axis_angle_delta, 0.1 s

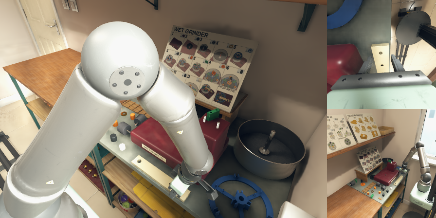R 382 -154 859, 3 28 -96, -100 0 -3, 54. Base. Camera 62 -350 1494, 62 50 -60, 63 -78 0

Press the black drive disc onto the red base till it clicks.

position: -0.1 -0.1 0.5; rotation: 0.92 0.10 -0.37 0.1
